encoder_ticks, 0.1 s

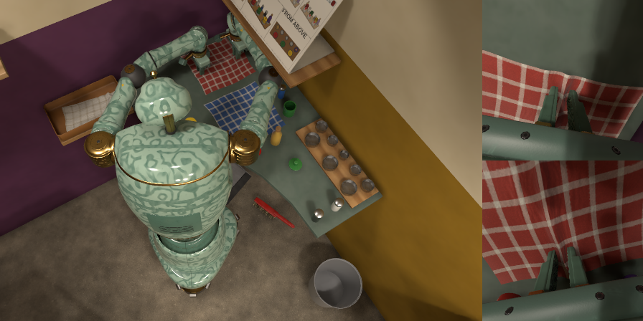R joints 102 25 -79 56 -138 118 -129, 676 -231 13, 0 0 -100, 87 49 0, 16. L joints 104 -9 -83 52 122 -116 38, 591 -71 13, 0 0 -100, 87 49 0, 16. Torso joints 183. Base. Camera -481 -171 1451, 40 -4 -91, -3 -100 3
3213,2336,1150,2687,477,3392,582,16,3231,1946,1106,2636,3438,730,2483,16,183,0,0,2048

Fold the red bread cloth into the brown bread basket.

3207,2338,1153,2691,476,3385,587,16,3228,1944,1106,2630,3433,733,2477,15,182,0,0,2048
